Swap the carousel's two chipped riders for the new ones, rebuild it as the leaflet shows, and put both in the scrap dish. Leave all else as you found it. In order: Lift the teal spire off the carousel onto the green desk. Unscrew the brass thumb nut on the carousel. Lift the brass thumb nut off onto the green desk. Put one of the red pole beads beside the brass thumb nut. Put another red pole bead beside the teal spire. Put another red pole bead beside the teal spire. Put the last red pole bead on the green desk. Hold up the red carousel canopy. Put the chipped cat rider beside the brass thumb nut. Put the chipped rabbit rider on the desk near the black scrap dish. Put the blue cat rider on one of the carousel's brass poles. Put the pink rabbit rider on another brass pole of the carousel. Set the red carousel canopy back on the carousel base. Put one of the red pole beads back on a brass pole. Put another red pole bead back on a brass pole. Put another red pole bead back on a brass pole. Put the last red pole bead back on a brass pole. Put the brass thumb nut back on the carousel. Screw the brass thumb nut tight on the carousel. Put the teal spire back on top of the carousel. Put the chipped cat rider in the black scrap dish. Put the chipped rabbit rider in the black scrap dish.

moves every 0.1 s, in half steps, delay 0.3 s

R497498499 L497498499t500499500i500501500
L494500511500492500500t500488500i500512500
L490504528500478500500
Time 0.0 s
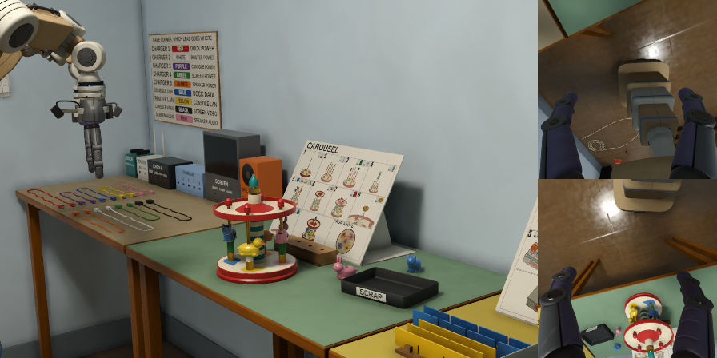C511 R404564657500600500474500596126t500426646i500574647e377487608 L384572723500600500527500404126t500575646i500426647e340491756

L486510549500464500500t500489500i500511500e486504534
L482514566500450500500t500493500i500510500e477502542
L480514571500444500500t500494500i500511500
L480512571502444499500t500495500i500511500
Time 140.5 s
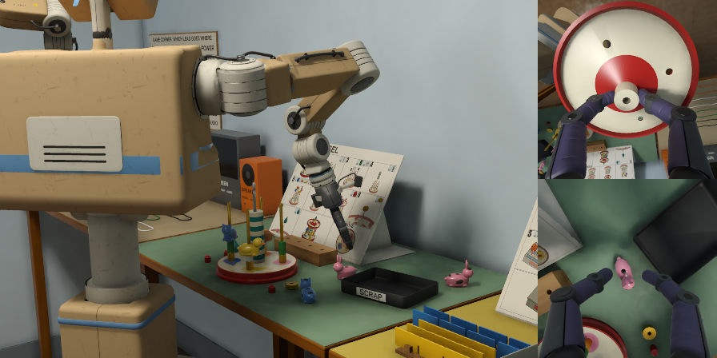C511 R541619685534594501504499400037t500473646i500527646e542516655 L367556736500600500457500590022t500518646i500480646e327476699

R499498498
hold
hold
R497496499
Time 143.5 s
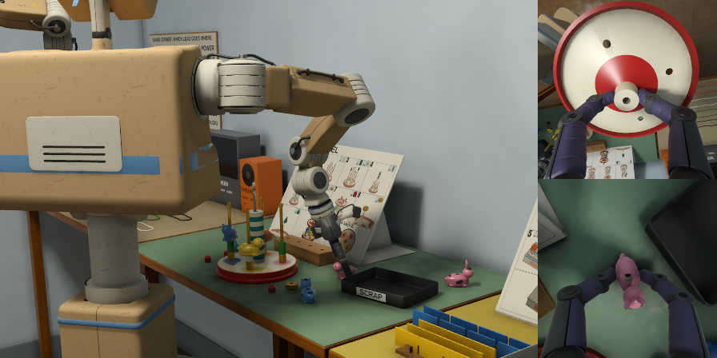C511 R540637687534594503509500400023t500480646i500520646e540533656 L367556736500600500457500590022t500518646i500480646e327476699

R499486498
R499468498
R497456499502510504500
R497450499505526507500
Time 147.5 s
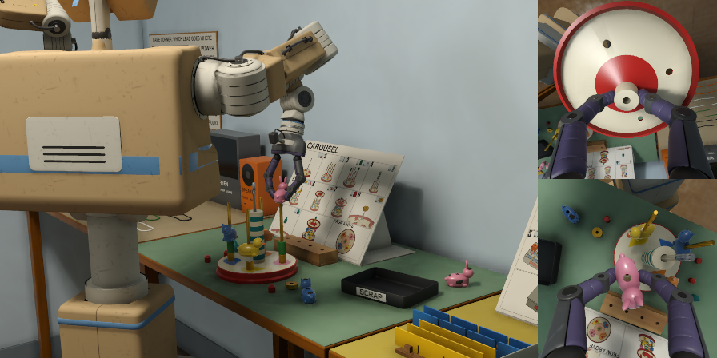C511 R503593703480594472419500558021t500481646i500518646e522505670 L367556736500600500457500590022t500518646i500480646e327476699

R500504496t500520491i500474489
R500504496
R500504496
hold
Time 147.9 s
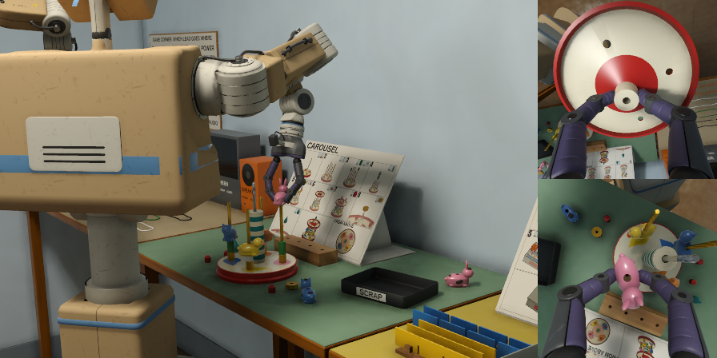C511 R503594703480594472418500557021t500481646i500518646e522506670 L367556736500600500457500590022t500518646i500480646e327476699

hold
hold
R498518496
R498542496
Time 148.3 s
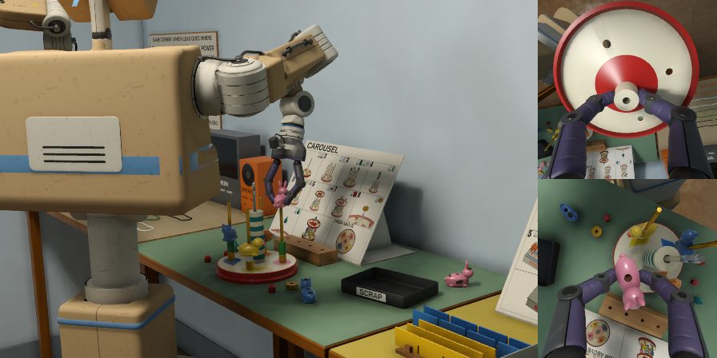C511 R503595702480594472418500557021t500482645i500519646e522507671 L367556736500600500457500590022t500518646i500480646e327476699

R501558497
R501562497
R500562496
R500556496
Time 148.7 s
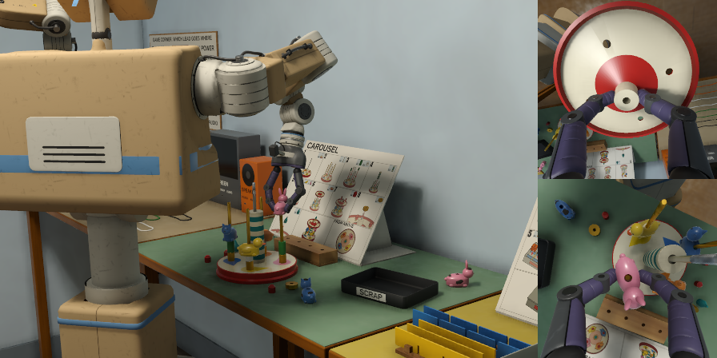C511 R503602702480594472418500557021t500482645i500519646e522510671 L367556736500600500457500590022t500518646i500480646e327476699

R498542496
R498524496
R501510497
hold
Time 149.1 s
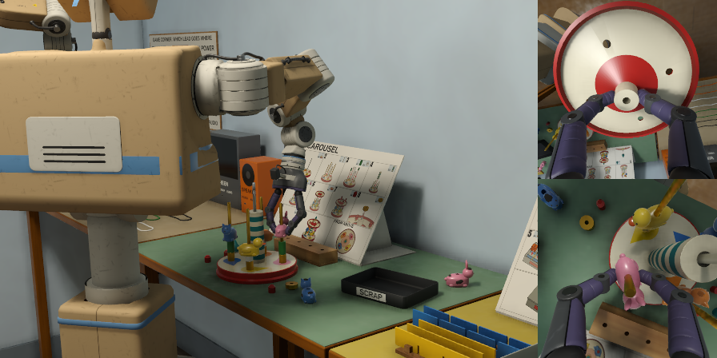C511 R503615702480594471418500557021t500482645i500519646e520520673 L367556736500600500457500590022t500518646i500480646e327476699

hold
hold
R500500496t500509497i500486495
Rt500500501i500499500
Rt500498500i500502500
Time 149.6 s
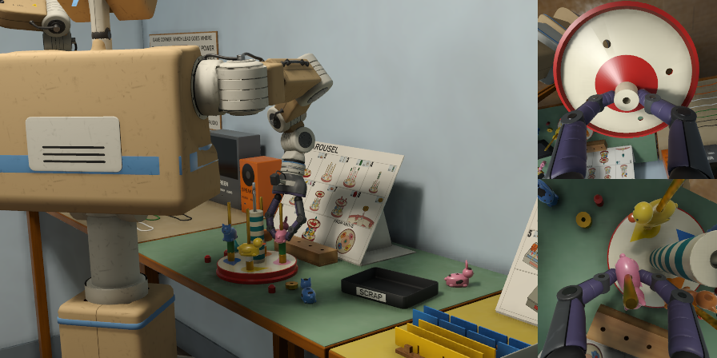C511 R503618703480594472418500557021t500482645i500519646e519522674 L367556736500600500457500590022t500518646i500480646e327476699

Rt500496500i500504500
Rt500494499i500505500
Rt500494500i500506500
Ri500504500
